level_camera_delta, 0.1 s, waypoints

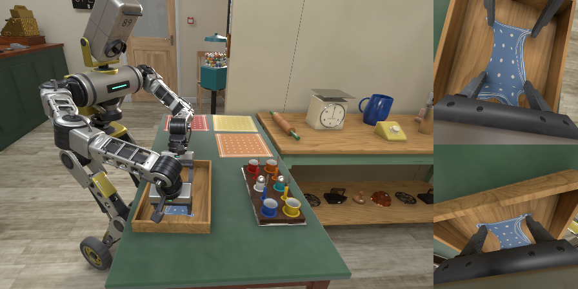R -108 521 551, 0 93 36, -100 0 -1, 83. L -117 521 671, 1 91 -42, -100 0 -2, 80. Base. Camera 543, 2 46 89, 100 -4 0

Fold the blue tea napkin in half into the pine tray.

R496527493498501503503 L503530512507499501502 B501500500
